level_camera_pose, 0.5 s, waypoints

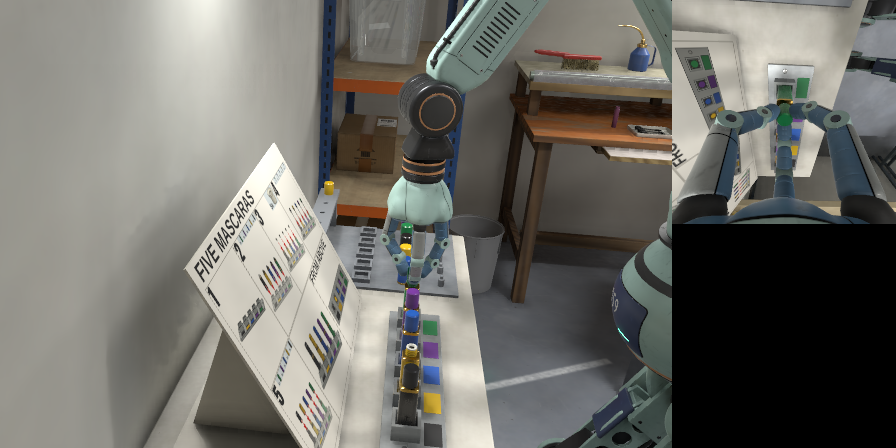R 134 458 867, 0 100 1, 83 0 -56, 13, tips 0 -14 146, 13 8 146, -12 7 146. Base. Camera 559, 2 41 91, 100 -4 0
R533614467500600501583500444013t500500500i500500500m500500500 B500500500

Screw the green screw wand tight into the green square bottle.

R533615467500600501485501401001t500511494i483492490m516491490
